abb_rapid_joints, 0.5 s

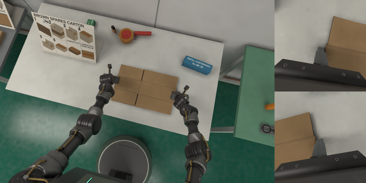R joints 40 19 -52 48 -24 -36 -113, 672 -264 25, 50 0 -87, 0 -100 0, 0. L joints 37 -10 12 36 20 -48 155, 671 209 15, 35 0 -94, 0 -100 0, 0. Torso joints 915. Base. Camera 345 -49 1271, 21 5 -98, 24 -97 0
T_ROB_R: MoveAbsJ [39.7,19.2,-52.3,48.3,-24.3,-36.5,-112.8], vmax, fine, tool0;
T_ROB_R: g_MoveTo 0.0;
T_ROB_L: MoveAbsJ [37.0,-10.4,12.4,35.8,20.2,-48.1,155.1], vmax, fine, tool0;
T_ROB_L: g_MoveTo 0.0;
Set_torso [914.5];
Set_base [0.0,0.0,0.0];

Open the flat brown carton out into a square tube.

T_ROB_R: MoveAbsJ [39.8,18.4,-52.7,47.0,-23.6,-35.9,-113.1], vmax, fine, tool0;
T_ROB_L: MoveAbsJ [35.7,-8.0,4.1,36.8,14.1,-50.8,166.8], vmax, fine, tool0;
